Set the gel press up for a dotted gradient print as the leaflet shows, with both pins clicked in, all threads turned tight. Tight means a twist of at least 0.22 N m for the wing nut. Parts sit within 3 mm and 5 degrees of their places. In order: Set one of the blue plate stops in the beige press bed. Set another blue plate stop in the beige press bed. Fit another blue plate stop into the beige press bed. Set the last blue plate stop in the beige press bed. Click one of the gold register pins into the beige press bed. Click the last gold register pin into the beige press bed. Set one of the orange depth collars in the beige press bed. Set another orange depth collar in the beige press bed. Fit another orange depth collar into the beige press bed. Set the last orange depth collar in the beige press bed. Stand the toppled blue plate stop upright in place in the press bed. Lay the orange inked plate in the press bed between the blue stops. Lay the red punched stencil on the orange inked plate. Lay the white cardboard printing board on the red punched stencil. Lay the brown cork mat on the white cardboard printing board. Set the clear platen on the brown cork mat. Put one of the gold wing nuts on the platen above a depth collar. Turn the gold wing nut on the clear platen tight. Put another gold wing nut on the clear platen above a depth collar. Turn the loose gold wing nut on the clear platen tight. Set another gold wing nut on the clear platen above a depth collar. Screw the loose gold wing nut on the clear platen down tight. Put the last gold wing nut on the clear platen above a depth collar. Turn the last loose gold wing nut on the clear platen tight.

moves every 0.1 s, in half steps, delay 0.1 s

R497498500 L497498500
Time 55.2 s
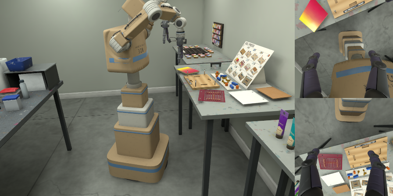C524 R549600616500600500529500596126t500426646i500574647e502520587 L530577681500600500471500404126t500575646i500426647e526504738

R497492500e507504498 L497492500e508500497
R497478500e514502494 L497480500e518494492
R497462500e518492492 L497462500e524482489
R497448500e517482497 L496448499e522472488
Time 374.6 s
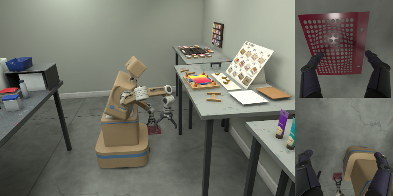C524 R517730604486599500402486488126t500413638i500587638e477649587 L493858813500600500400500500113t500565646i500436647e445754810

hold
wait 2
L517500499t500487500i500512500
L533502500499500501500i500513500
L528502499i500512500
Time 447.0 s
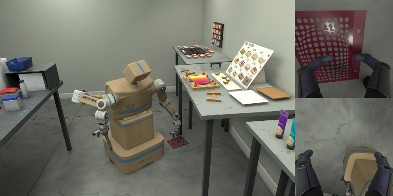C524 R408730566492599511436486575126t500413638i500587638e372649590 L557864751496600509460491591047t500532630i500468631e529749760

L490500523
L489500520
L493500513i500501501
hold
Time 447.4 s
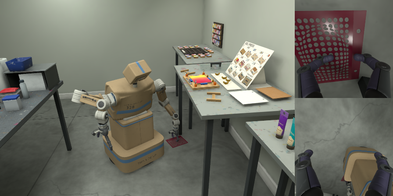C524 R408730566492599511436486575126t500413638i500587638e372649590 L555864755496600509460490591047t500531630i500468631e528748762

hold
Li500501500
hold
hold
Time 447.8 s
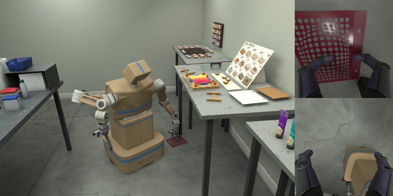C524 R408730566492599511436486575126t500413638i500587638e372649590 L555864755496600509460490591046t500531630i500469631e527747762

hold
L514490491
L530484479
L555486461497502497500
L567496451
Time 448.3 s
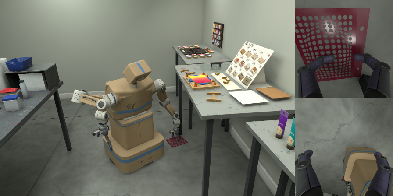C524 R408730566492599511436486575126t500413638i500587638e372649590 L557862753496600509460490591046t500531630i500469631e529747762

L573500448496500499500i500500499
L570500451496500499500
L552502461496500499500
L539504473
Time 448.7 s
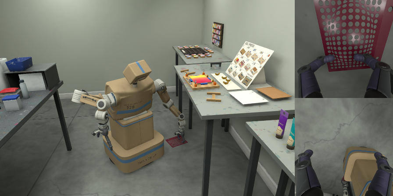C524 R408730566492599511436486575126t500413638i500587638e372649590 L572862743497600506461493592045t500531630i500469631e539749753

L519508488
L507508495
hold
hold
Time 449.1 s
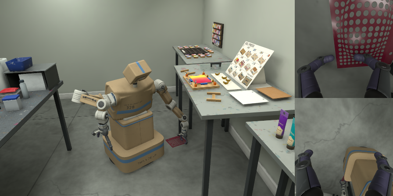C524 R408730566492599511436486575126t500413638i500587638e371649590 L577864740497600505461494592046t500531630i500469630e545750746

hold
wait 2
L500500500
hold
hold
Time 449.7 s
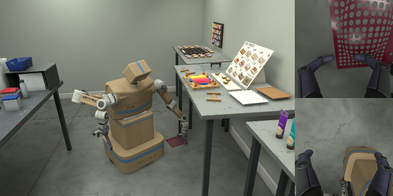C524 R408730566492599511436486575126t500413638i500587638e371649590 L577864740498600505461494592046t500531630i500469630e545750745

Li500499501
L499500501
hold
L499498501
hold
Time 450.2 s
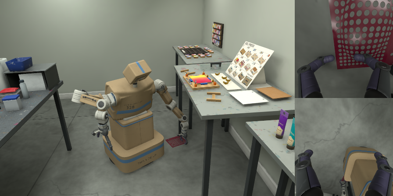C524 R408730566492599511436486575126t500413638i500587638e371649590 L577865740498600505461494592045t500532630i500470630e545750745

Li500498502
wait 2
L497498503
L496498507
L495500509
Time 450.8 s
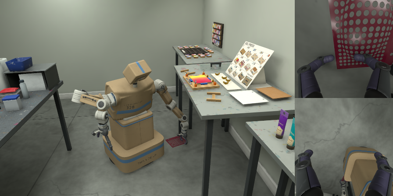C524 R408730566492599511436486575126t500413638i500587638e371649590 L577864740498600505461494592046t500532630i500469630e545750745

L496500510
L496500510
Li500502501
L496500507i500503501
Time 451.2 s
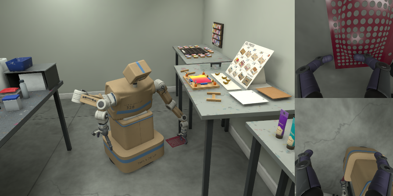C524 R408730566492599511436486575126t500413638i500587638e371649590 L576864741498600505461495592049t500532630i500466631e544750746

Li500504501
Li500505501
hold
Li500505500
Li500505500
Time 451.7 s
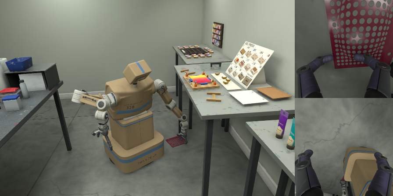C524 R408730566492599511436486575126t500413638i500587638e371649590 L576864741498600505461495592048t500531630i500467631e544749747

hold
Li500504500
hold
L497500506
hold
L496500507
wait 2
L497500506i500505500
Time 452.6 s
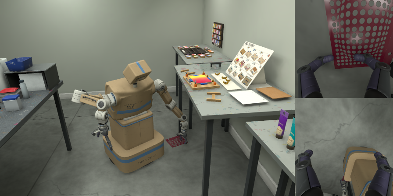C524 R408730566492599511436486575126t500413638i500587638e371649590 L576864742498600505461495592047t500532630i500468631e544749747

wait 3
L497498506
hold
Li500506499
hold
hold
L497498506
hold
hold
Li500507498
hold
hold
L497496506
hold
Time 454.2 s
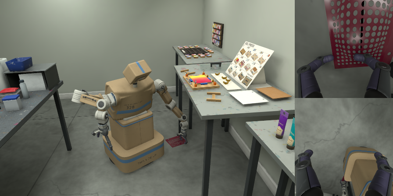C524 R408730566492599511436486575126t500413638i500587638e371649590 L576864742498600505461495592047t500532630i500468631e544749747

hold
Li500508498
hold
Li500508497
hold
hold
Li500509497
L499496507
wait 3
L499496507
Li500509496
hold
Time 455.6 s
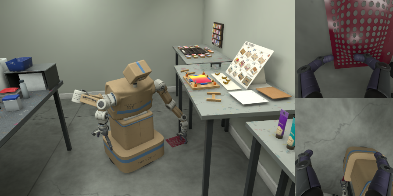C524 R408730566492599511436486575126t500413638i500587638e371649590 L576864742498600505461495592047t500532630i500468631e544749747

hold
Li500510497
Li500510497
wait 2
L499494507
L498490509500500497500
L498488509i500510497
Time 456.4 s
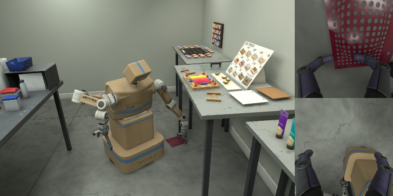C524 R408730566492599511436486575126t500413638i500587638e371649590 L576863742498600505461495592047t500532630i500468630e544749748

L496488507499500499500
L498486509
L498486509499498499500i500510497
L498484509
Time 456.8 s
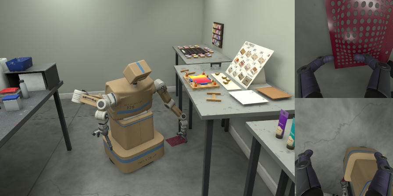C524 R408730566492599511436486575126t500413638i500587638e371649590 L576861742499600503461497592046t500532630i500469631e542749752

L496484510499500499500
L498484509497500497500
L498486509
L496486510500500497500i500510497
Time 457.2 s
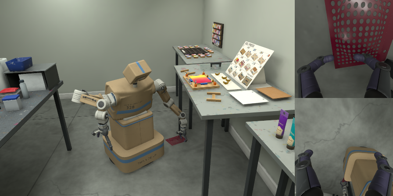C524 R408730566492599511436486575126t500413638i500587638e371649590 L576858742501600501461499592046t500532630i500469631e539748756

L499486510500500497500
L498486511499498499500
L498488511499498499500
L496490510
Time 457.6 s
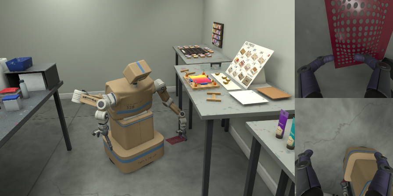C524 R408730566492599511436486575126t500413638i500587638e371649590 L576856742502600500460501592046t500532630i500469631e537747759

L498492509
L498494509500500500500
hold
hold
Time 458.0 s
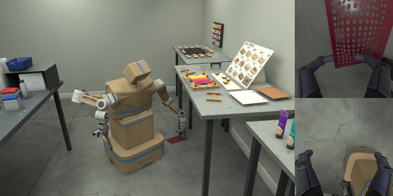C524 R408730566492599511436486575126t500413638i500587638e371649590 L576855742503600499461502592046t500532630i500469631e536746761

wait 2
L498496509501500499500
L496492510500500497500
L496488510498498496500
L496488510498498496500
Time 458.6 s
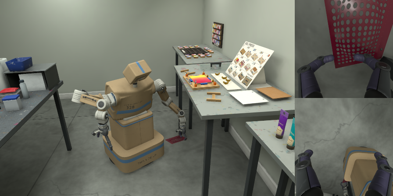C524 R408730566492599511436486575126t500413638i500587638e371649590 L576854743504600499461503592046t500532630i500469631e535746762

L495486512497498494500
L496484513497500494500
L495484514497500494500
L495486514497498494500i500509497
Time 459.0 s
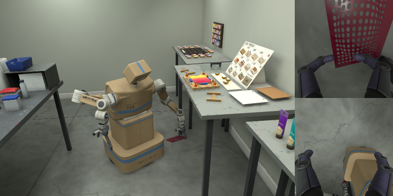C524 R408730566492599511436486575126t500413638i500587638e371649590 L575851743508600496461507592046t500532630i500469630e532744766

L493484513497498492500
L494482516497498492500
L494482516497498492500
L494482516495498493500
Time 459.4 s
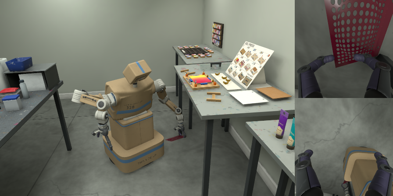C524 R408730566492599511436486575126t500413638i500587638e372649590 L575848745513599493461511591045t500532630i500470630e528742770

L494484516495498493500
L494484519497498492500i500508498
L494484519497498492500
L492484517497500492500
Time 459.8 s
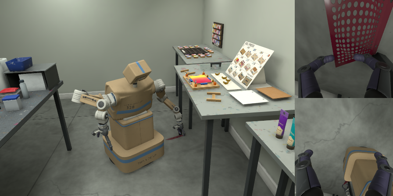C524 R408730566492599511436486575126t500413638i500587638e372649590 L574844747519598490460517590045t500532630i500470630e523739774

L494484516495500493500i500507499
L494486516495498493500i500506499
L495484512495498493500i500497501
L496486510495498493500i500493502
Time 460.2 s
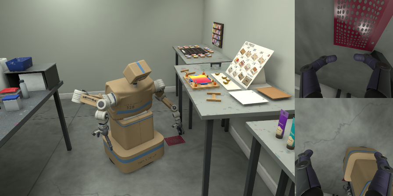C524 R408730566492599511436486575126t500413638i500587638e372649590 L573841750524596487461521590039t500532630i500476629e518736778

L496488510495498493500
L498488509497500494500
L495490509497500494500
L496492507
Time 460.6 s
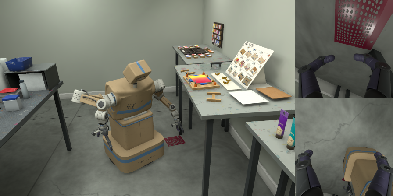C524 R408730566492599511436486575126t500413638i500587638e372649590 L572839752528595485461525589045t500531630i500470630e515734780

hold
L499496501499500499500
hold
L500498500
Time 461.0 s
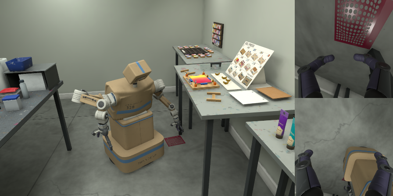C524 R408730566492599511436486575126t500413638i500587638e372649590 L571838752530594484461527588045t500531630i500470630e513733780

hold
hold
hold
L501512482508508500500
L500526465517516499500
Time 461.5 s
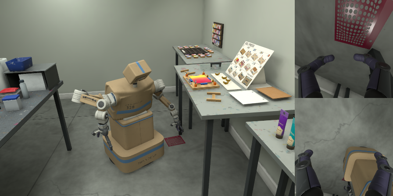C524 R408730566492599511436486575126t500413638i500587638e372649590 L571838752530594484462527588045t500531630i500470630e513733780

L501534452521522501500
L501538449523522502500
L506546440526520502500
L511552432524518503500
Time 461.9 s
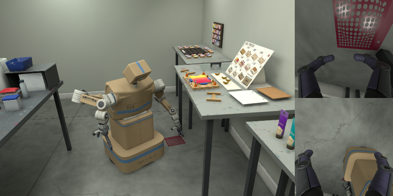C524 R408730566492599511436486575126t500413638i500587638e372649590 L572846743528596494475513596045t500531630i500470630e517740774

L517554429521510503500
L519552433519504504500
L516538447513500504500
L513526460509500502500
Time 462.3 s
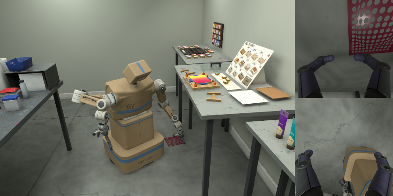C524 R408730566492599511436486575126t500413638i500587638e372649590 L575858729525597507482498598045t500531630i500470631e525750759

L506512479
L502504491
hold
hold
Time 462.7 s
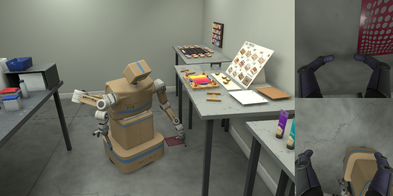C524 R408730566492599511436486575126t500413638i500587638e371649590 L576860725525596509482495598045t500531630i500470631e529753751

B499500500
B491503500
B477506500
B466509500
B466509500
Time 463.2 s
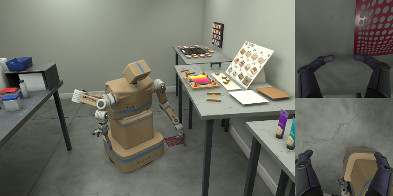C524 R406730569492599512436486575126t500413638i500587638e370649594 L575860729524596509482495598045t500531630i500470631e527753755

B478506500
hold
hold
hold
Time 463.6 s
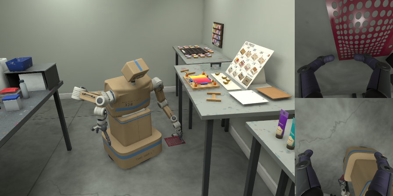C524 R403730579492599511436487575126t500413638i500587638e367649603 L572860739525597509482495598045t500531630i500470631e524753764

hold
hold
hold
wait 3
L499510504
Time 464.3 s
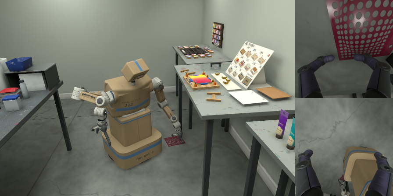C524 R403730579492599511436486575126t500413638i500587638e367649603 L572860738525596509482495598045t500531630i500470631e524753764

L497520506
L499518504
L500510503
hold
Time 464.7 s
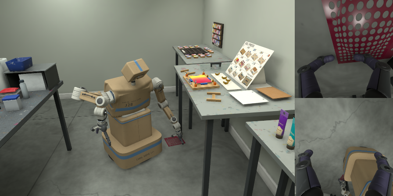C524 R403730579492599511436486575126t500413638i500587638e367649603 L572863739525597509482495598045t500531630i500470631e525754762

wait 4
L499500501
hold
L499500499
hold
hold
Li500499501
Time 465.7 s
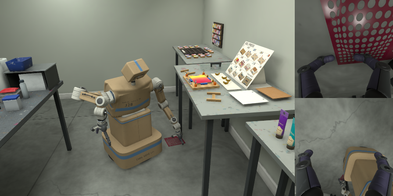C524 R403730579492599511436486575126t500413638i500587638e367649603 L572864739525597509482495598045t500532630i500470630e525754761

hold
Li500498501
hold
L500500500
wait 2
L499500504i500497502
L499500507
L498500509
L498500509
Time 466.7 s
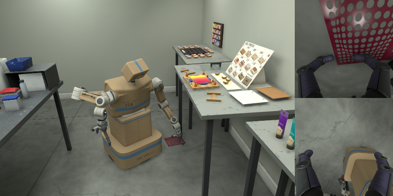C524 R403730579492599511436486575126t500413638i500587638e367649603 L571864740525597509482496598047t500532630i500468630e525754761

L499500510
Li500501501
hold
L500502506i500503501
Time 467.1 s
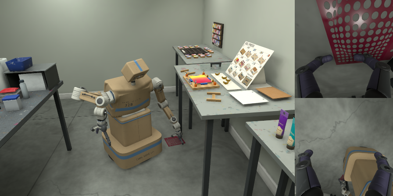C524 R403730579492599511436486575126t500413638i500587638e367649603 L571864741525597508482496598050t500531630i500465631e525754762

Li500504501
Li500505501
Li500506501
hold
Li500507500
hold
Li500506500
L500500506i500505500
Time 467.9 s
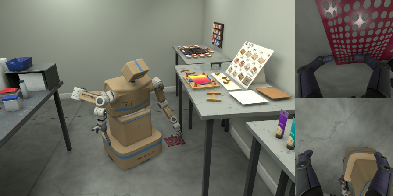C524 R403730579492599511436486575126t500413638i500587638e367649603 L571864741525597508482496598046t500531630i500469631e525754762

hold
L500500506
Li500503500
L502500507
hold
Li500502500
L502500507
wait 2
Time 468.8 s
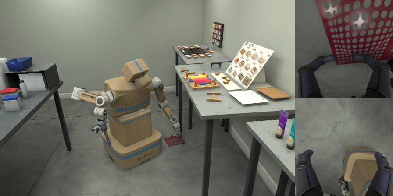C524 R403730579492599511436486575126t500413638i500587638e367649603 L571864741524597508482496598046t500532630i500469630e525753762

hold
L502500507
hold
L500500508
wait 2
L502500507i500505500
L502500510
hold
Li500506500
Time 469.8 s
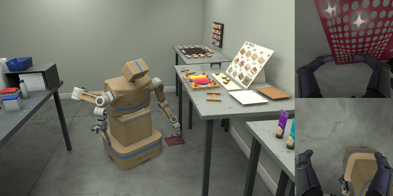C524 R403730579492599511436486575126t500413638i500587638e367649603 L571864742525597508482496598048t500532630i500467631e525753763

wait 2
Li500507500
hold
Li500508500
L502498510
hold
L503498508i500509499
L503498508i500509498
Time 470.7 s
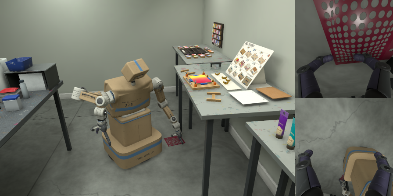C524 R403730579492599511436486575126t500413638i500587638e367649603 L571864742524597508482496598048t500531630i500467632e525753763

Li500510498
L502496510
Li500510497
L503496508
L502496507i500511496
hold
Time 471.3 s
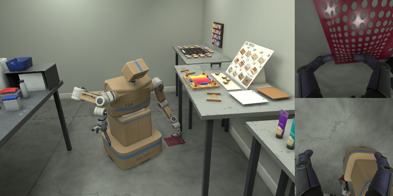C524 R403730579492599511436486575126t500413638i500587638e367649603 L571864742524597508482496598048t500531630i500467632e525753764

Li500511496
L502498510i500512495
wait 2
L502496510i500512495
L502492510
L502490510500500500500i500512495
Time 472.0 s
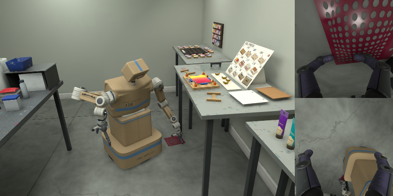C524 R403730579492599511436486575126t500413638i500587638e367649603 L571863742524597508482496598047t500531630i500468631e524753764

L503488508
L502488510499498499500i500512495
L502486510i500512496
L499486510499500499500
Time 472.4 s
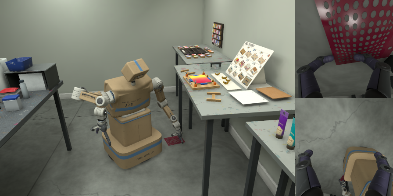C524 R403730579492599511436486575126t500413638i500587638e367649603 L571862742525597507482497598046t500532630i500469630e524752766

L502486510
L502486510499500499500
L502486510
L500486508499498499500
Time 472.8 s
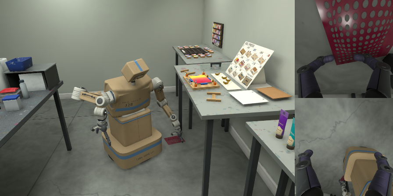C524 R403730579492599511436486575126t500413638i500587638e367649603 L571859742525597506482499598046t500532630i500469630e523751768

L499488510i500511497
L499488510
L502490510500500500500
L502492510
